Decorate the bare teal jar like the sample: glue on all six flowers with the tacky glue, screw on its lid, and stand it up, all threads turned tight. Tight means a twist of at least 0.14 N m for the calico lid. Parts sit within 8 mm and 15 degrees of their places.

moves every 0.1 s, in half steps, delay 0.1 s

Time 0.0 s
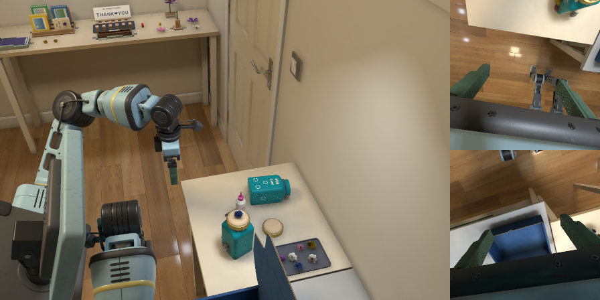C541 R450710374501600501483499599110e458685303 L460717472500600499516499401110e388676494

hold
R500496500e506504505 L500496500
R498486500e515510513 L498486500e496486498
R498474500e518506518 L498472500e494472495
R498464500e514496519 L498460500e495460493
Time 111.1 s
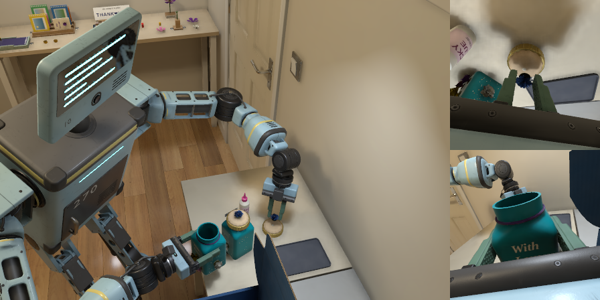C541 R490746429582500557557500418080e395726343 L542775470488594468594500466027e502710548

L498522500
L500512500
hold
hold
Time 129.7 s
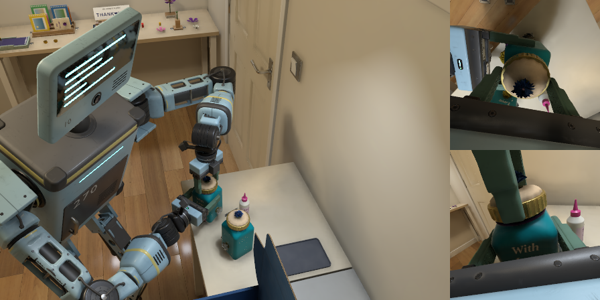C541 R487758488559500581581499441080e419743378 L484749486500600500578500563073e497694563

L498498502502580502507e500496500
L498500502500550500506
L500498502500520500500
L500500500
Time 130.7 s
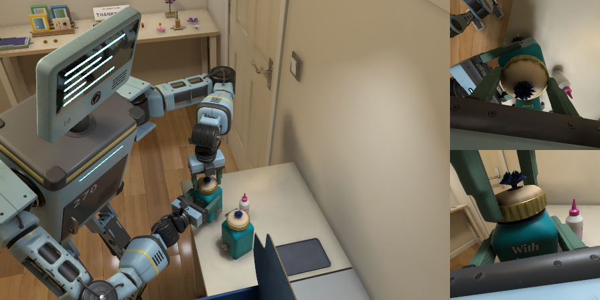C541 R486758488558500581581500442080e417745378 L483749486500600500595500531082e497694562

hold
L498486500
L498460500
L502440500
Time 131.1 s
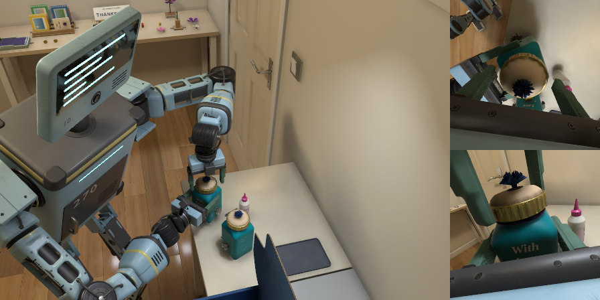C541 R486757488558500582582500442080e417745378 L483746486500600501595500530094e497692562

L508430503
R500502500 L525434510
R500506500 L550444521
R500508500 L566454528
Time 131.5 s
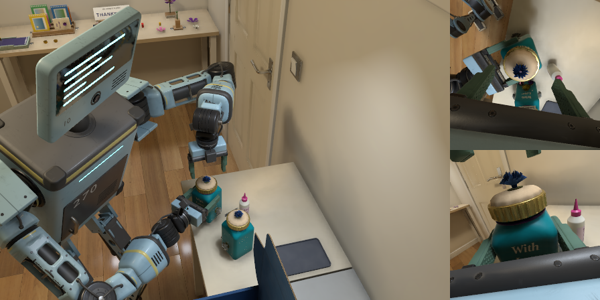C541 R486758488558500581581500442080e416746378 L489731488500600501595500530094e495688565

R500510500 L573462533
R498510502 L558474525500500500500e488492517
R500508500500500500500e491514505 L527488510
R500506500e491512505 L506498503
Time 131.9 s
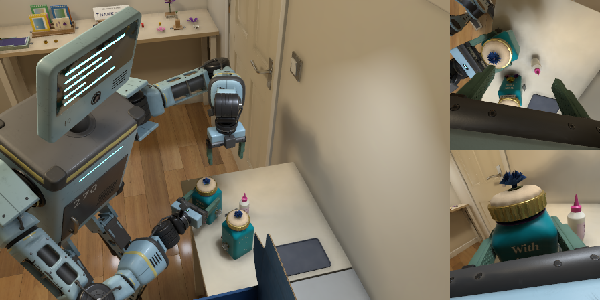C541 R486761488558500582582500442080e414749379 L501725493500600500595500530094e493687568

Re494508503
hold
hold
R498502500
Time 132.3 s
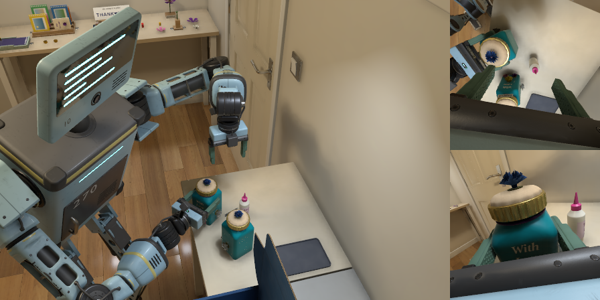C541 R486761488558500581581500442080e413750379 L501725493500600501595500530094e493687568

hold
hold
R498502500500500500530
hold
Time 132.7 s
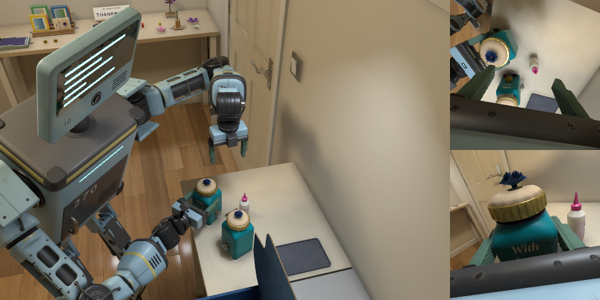C541 R486761488558500582582500442081e413750380 L501725493500600501595500530094e493687568

hold
R500500500
hold
hold
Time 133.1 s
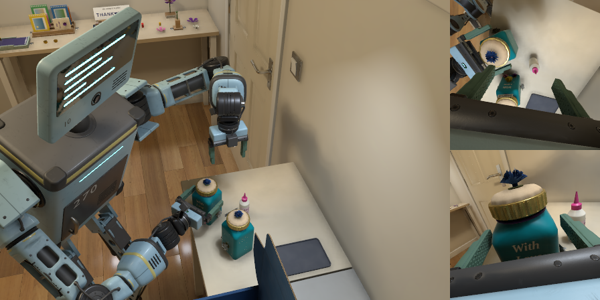C541 R486761488558500582582500442110e413750380 L501725493500600501595500530094e493687568

R493496489
R479492470
R468490453
R463486446
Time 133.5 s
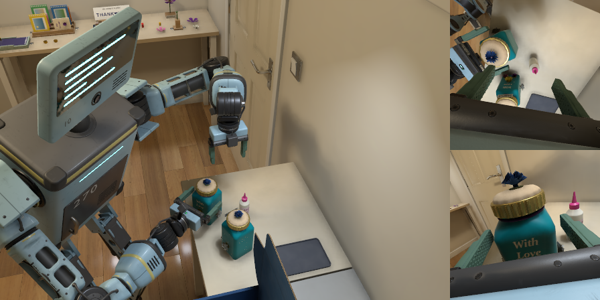C541 R482760482558500581581500442110e410748373 L501725493500600500595500530094e493687568

R460478448
R463472446
R472480459
R486490481
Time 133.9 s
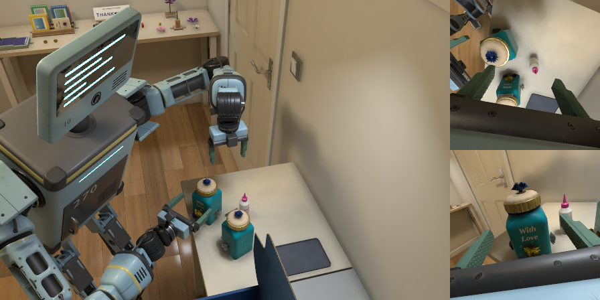C541 R475755472558500581581500442110e405743361 L501725493500600500595500530094e493687568

hold
hold
hold
hold
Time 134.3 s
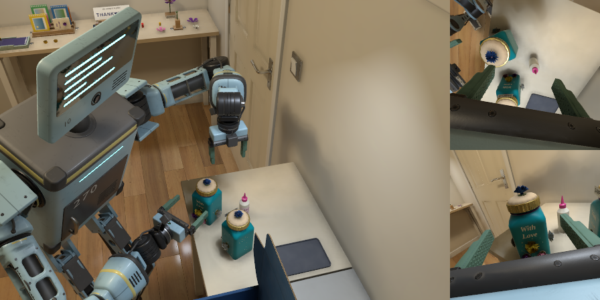C541 R474755471558500582582500442110e404743360 L501725493500600501595500530094e493687568

hold
hold
hold
hold
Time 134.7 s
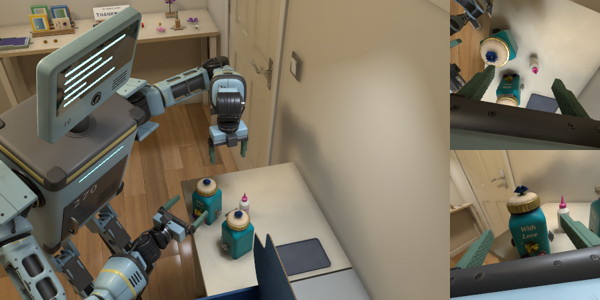C541 R474755471558500582582500442110e404743360 L501725493500600501595500530094e493687568

hold
hold
hold
hold
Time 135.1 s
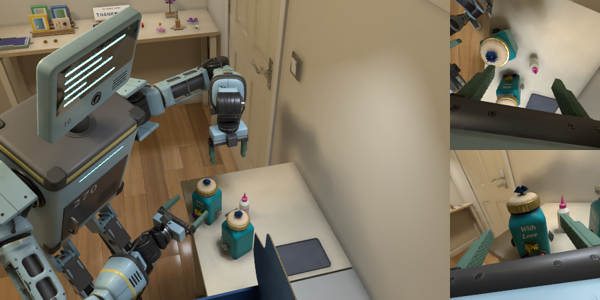C541 R474755471558500582582500442110e404743360 L501725493500600501595500530094e493687568

done
